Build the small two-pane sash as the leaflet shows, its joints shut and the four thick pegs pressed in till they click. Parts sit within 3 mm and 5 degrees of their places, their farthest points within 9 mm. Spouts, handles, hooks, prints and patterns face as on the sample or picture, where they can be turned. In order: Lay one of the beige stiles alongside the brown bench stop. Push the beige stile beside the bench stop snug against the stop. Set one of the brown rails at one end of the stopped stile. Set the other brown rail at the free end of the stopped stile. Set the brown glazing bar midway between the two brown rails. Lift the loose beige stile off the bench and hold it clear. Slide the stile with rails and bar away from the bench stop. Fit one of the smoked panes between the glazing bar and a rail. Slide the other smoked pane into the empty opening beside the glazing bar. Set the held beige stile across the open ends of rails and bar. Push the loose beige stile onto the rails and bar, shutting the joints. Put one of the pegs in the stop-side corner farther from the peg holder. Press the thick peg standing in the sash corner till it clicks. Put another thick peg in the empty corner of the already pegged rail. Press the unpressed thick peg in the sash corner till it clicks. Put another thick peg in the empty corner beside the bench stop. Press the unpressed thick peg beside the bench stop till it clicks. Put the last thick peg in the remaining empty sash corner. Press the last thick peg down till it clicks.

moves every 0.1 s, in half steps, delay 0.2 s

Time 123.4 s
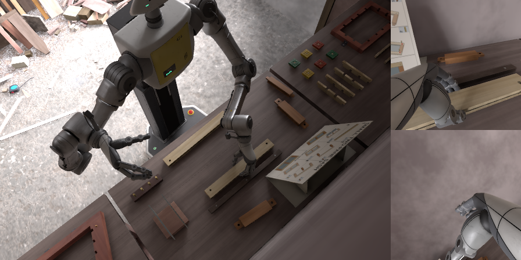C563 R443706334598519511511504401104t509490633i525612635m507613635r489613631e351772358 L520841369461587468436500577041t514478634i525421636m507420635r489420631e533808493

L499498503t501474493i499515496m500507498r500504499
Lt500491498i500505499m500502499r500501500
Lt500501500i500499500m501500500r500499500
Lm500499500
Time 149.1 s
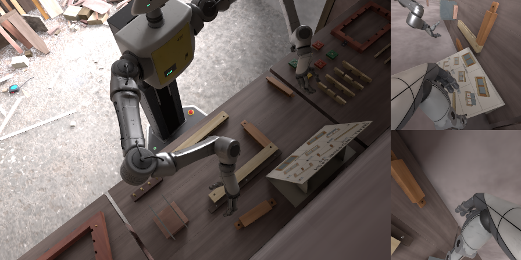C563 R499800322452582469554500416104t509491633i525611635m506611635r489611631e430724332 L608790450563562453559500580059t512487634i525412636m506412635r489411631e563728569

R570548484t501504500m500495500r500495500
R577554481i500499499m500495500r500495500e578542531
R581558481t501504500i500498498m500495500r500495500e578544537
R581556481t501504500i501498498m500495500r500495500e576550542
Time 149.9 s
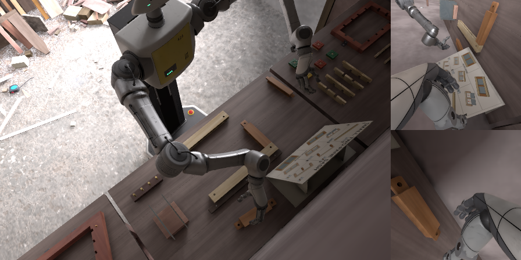C563 R528821315450582470553501415085t511502634i525604636m506601635r489601631e456739343 L608790450563562453559500580059t512487634i525412636m506412635r489411631e563728569

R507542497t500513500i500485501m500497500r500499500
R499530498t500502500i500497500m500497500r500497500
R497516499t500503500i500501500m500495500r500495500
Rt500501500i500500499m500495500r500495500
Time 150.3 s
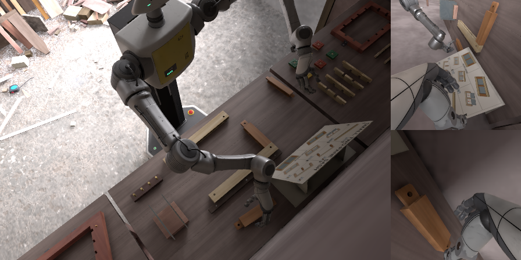C563 R534831314451582470553500415073t512510634i525600636m506597635r489597631e463748350 L608790450563562453559500580059t512487634i525412636m506412635r489411631e563728569

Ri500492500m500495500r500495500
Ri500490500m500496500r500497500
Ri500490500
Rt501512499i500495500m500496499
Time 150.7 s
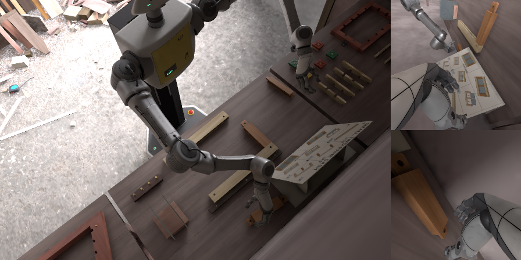C563 R534832314452582469554500416067t512511634i525598636m506591635r489591631e463750350 L608790450563562453559500580059t512487634i525412636m506412635r489411631e563728569

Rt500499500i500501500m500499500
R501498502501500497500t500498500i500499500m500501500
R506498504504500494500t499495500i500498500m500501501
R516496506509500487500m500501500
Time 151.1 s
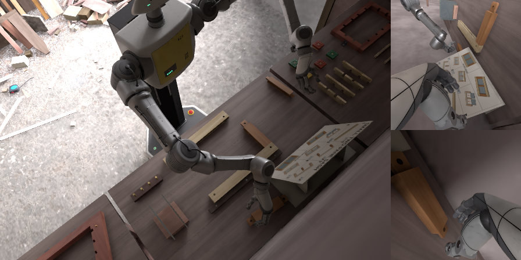C563 R534832314452582469554500416059t513516634i525592636m506588635r489590631e463750350 L608790450563562453559500580059t512487634i525412636m506412635r489411631e563728569

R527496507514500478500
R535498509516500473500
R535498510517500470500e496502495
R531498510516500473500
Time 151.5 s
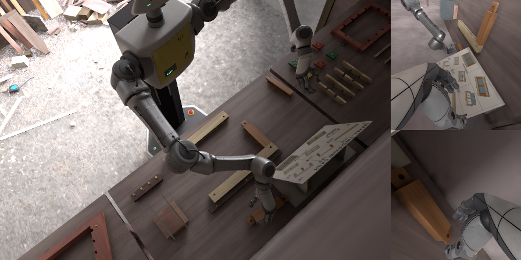C563 R539832316461589476554500416061t512513634i525590636m506590635r489590631e462750350 L608790450563562453559500580059t512487634i525412636m506412635r489411631e563728569

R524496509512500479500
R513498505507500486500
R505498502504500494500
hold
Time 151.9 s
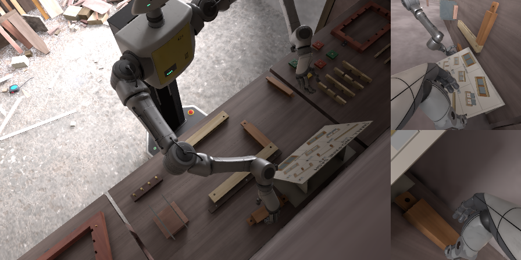C563 R546832318476596485554500416061t512513634i525590636m506590635r489590631e460750348 L608790450563562453559500580059t512487634i525412636m506412635r489411631e563728569

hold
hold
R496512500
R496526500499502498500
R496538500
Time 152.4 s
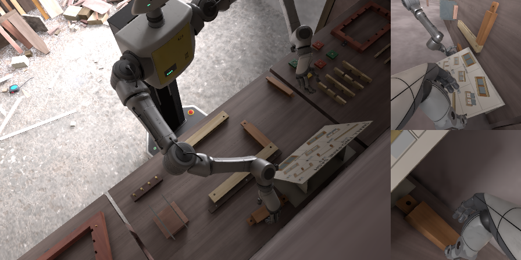C563 R547832318478597486554500416061t512513634i525590636m506590635r489590631e460750348 L608790450563562453559500580059t512487634i525412636m506412635r489411631e563728569

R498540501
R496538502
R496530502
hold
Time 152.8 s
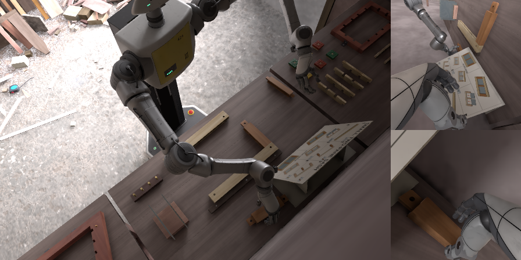C563 R547840318478597486553500415061t512513634i525590636m506590635r489590631e461755350 L608790450563562453559500580059t512487634i525412636m506412635r489411631e563728569

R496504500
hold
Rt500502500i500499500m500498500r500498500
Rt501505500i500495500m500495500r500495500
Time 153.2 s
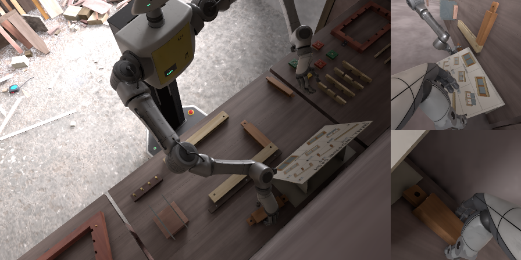C563 R547844318478597486553500415061t512513634i525590636m506590635r489590631e461758352 L608790450563562453559500580059t512487634i525412636m506412635r489411631e563728569

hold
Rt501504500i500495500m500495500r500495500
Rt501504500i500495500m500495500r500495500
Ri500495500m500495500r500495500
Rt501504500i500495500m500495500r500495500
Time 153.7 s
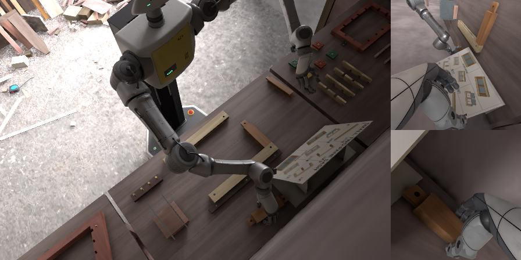C563 R547844318478597486553499415052t513517634i525586636m506585635r489585631e461758352 L608790450563562453559500580059t512487634i525412636m506412635r489411631e563728569

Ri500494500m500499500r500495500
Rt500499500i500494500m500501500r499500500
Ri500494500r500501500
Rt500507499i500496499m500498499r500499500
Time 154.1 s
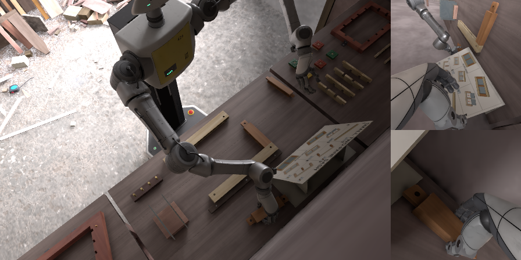C563 R547844318478597486553499415045t513520634i525581636m506580635r489580631e461758352 L608790450563562453559500580059t512487634i525412636m506412635r489411631e563728569

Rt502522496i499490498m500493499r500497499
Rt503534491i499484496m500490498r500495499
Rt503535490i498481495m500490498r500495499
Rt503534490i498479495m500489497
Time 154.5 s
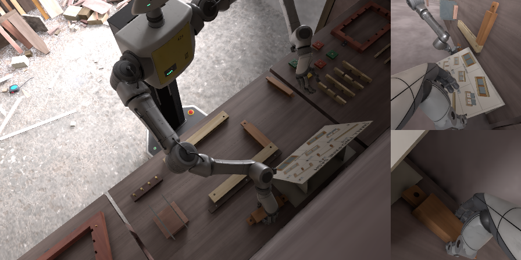C563 R547844318478597486553499415043t514520634i525579636m506580635r489580631e461758352 L608790450563562453559500580059t512487634i525412636m506412635r489411631e563728569

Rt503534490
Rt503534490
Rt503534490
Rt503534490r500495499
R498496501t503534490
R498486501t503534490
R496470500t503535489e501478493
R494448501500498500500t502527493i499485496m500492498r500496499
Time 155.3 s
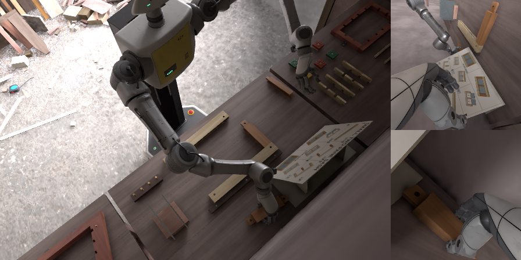C563 R547844318478597486553500415041t514521634i524578636m506579635r489579631e461758352 L608790450563562453559500580059t512487634i525412636m506412635r489411631e563728569

R490434502500496500500t502526493
R481438511502488499500t502530492i499483496m500491498
R466454517502480499500t503533490i499481495m500490497
R450472525500470500500t503535489e442470458
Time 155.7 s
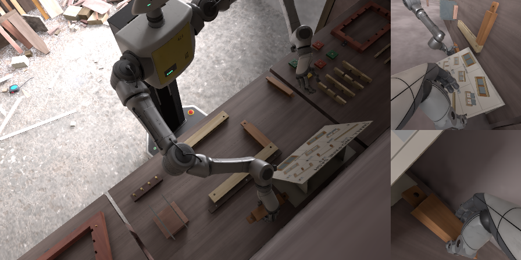C563 R546833319479597485555499416041t514521634i525578636m507579635r489579631e459752348 L608790450563562453559500580059t512487634i525412636m506412635r489411631e563728569

R441488531500464500500t503535489e434472460
R437496535501462502500t503535489
R437498535503462501500t503535490
R437500535503462501500t503534490m499489497
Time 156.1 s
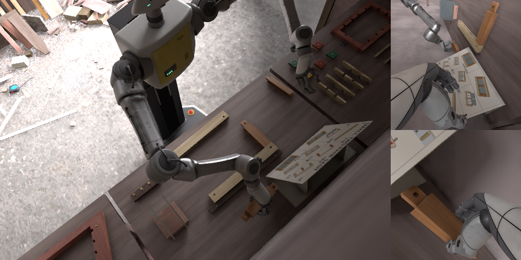C563 R536829324483597481572499430041t514522634i525578636m507579635r489579631e446745339 L608790450563562453560500580059t512487634i525412636m506412635r489411631e563728569

R437500535502462499500t503535490
R436500533502462499500t503535489
R436500533501460502500t503535489e434482484
R436502533501460502500t503535489e440482488
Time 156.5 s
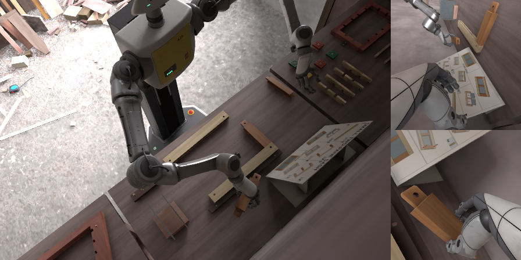C563 R524828331488597477588499452041t514521634i525578636m506579635r489579631e431742333 L608790450563562453560500580059t512487634i525412636m506412635r489411631e563728569

R439500534503462501500t503535489e436482489
R436500533503462501500t503535489e435486492
R436500533502460499500t503535490e438484495
R436502533500460500500t503535490
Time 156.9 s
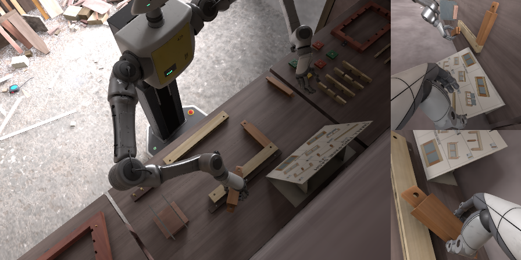C563 R512828338495597474598500478041t514521634i525578636m506579635r489579631e417739330 L608790450563562453560500580059t512487634i525412636m506412635r489411631e563729569

R436500533501462502500t503535489
R437500535503462501500t503535489
R437500535503460501500t503535489
R436500533501460502500t503535489
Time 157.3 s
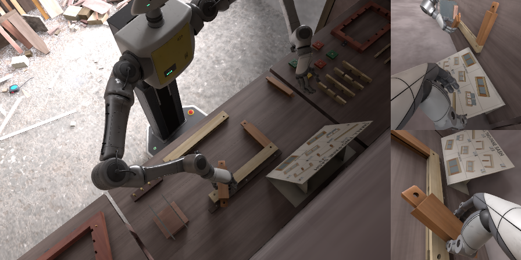C563 R500828345502596473600500506041t514521634i525578636m506579635r489579631e404735329 L608790450563562453560500580059t512487634i525412636m506412635r489411631e563729569

R438500532500460500500t503535489
R438502532503462501500t503535489
R438502532503462501500t503535489
R438502532501462502500t503535489
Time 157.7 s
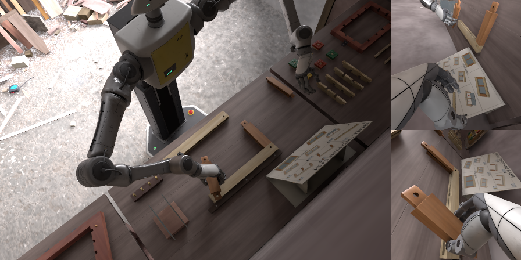C563 R487828351509596475594500533041t514521634i525578636m506579635r489579631e392732330 L608790450563562453560500580059t512487634i525412636m506412635r489411631e563729569

R440506532501462502500t503535489
R449518527501468502500t503535489
R461534520503476501500t503535489
R476548511502486499500t503535489
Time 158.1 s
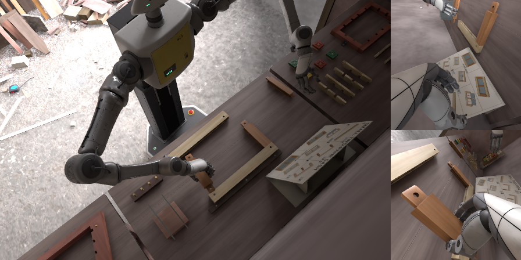C563 R476829358515596478582500557041t514521634i525578636m506579635r489579631e384727331 L608790450563562453559500580059t512487634i525412636m506412635r489411631e563729569

R489554505500494500500t502535489
R495548504t502535489
R496534502t502535489
R498516501t502535489
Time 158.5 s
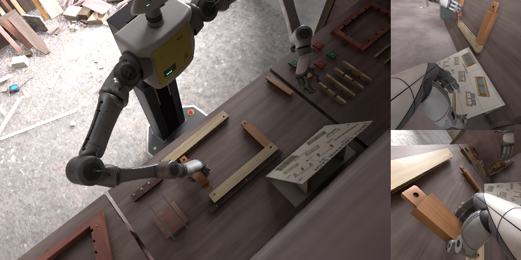C563 R472839360517597480577500564041t514521634i525578636m506579635r489579631e382733332 L608790450563562453559500580059t512487634i525412636m506412635r489411631e563729569

R498504501t502535489m500489496
Rt502535489
R498498501t502535489
Rt502535489i498480495
Rt502535489
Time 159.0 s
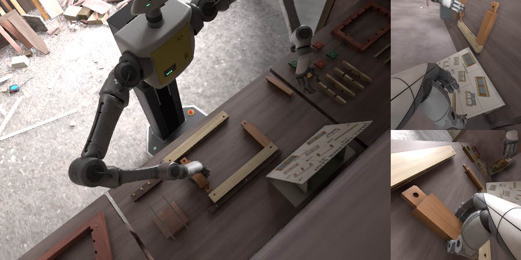C563 R472843360516597480577500564041t514521634i525578636m507578635r489579631e382738333 L608790450563562453559500580059t512487634i525412636m506412635r489411631e563729569

Rt502535489
R499498503t502535489
Rt502535489
Rt502535489r501496500
Rt502535489
Rt502535489
R502498499503500501500t502535489
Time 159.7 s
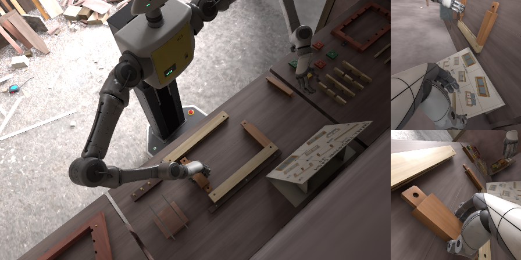C563 R472843360516597480577500564041t514521634i525578636m507578635r489579631e383738332 L608790450563562453559500580059t512487634i525412636m506412635r489411631e563729569

R505498496503500503500t502535489r500495499
R507500492502500504500t502535489
R511500491502500504500t503535489
R512500488t503535489
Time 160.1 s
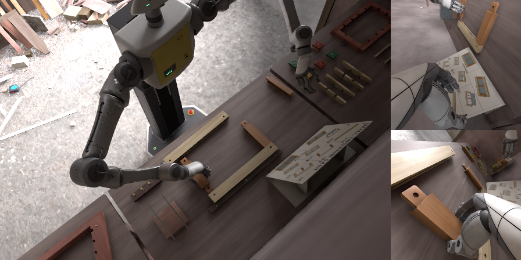C563 R473843359515597481577500564041t514521634i525578636m507578635r489579631e384737332 L608790450563562453559500580059t512487634i525412636m506412635r489411631e563729569

R513498485t503535489
R512498483t503535489
R517496479t503535489
R520496476t503535489
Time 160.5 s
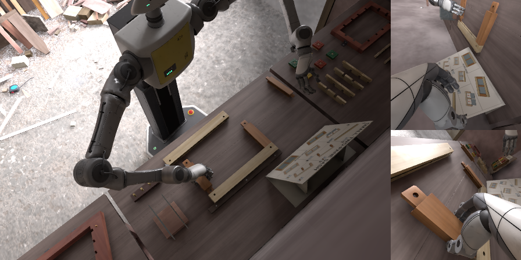C563 R475843357514597482577501564041t514521634i525578636m507578635r489579631e388736331 L608790450563562453559500580059t512487634i525412636m506412635r489411631e563729569

R520498476t503535489
R518498477t503535489
R513498481t503535489
R509498487t503535489
